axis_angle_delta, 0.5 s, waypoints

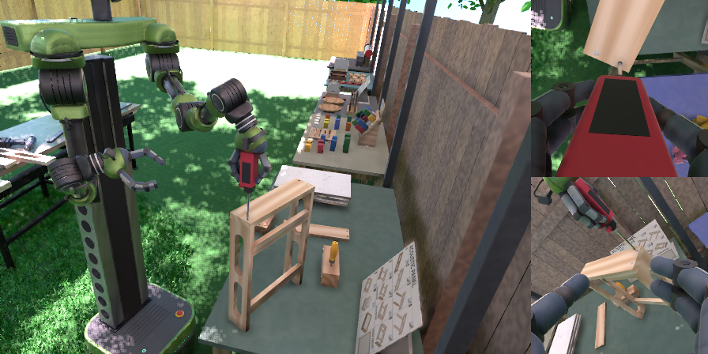R 477 -260 1397, 89 41 -20, 22 -77 -60, 54, tips 0 -36 145, 12 35 146, -12 35 146. L 714 -139 1400, 0 -1 -100, 100 10 -1, 35, tips 0 25 143, 12 -27 146, -12 -26 146. Base. Camera 1154 -918 1867, -40 79 -46, 88 47 6

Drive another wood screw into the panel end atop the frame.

right position: 0.2 0.0 -0.1; rotation: -0.21 0.98 -0.04 0.1; gripper: 5.5; thumb: 0.0 0.0 0.0; index: 0.0 0.0 0.0; middle: 0.0 0.0 0.0
left position: 0.0 0.0 -2.0; rotation: 0.28 0.67 -0.69 0.9; gripper: 2.0; thumb: 0.0 -4.0 -2.2; index: 0.0 3.5 -1.4; middle: 0.0 3.4 -1.4
base: 0.0 0.0 0.0
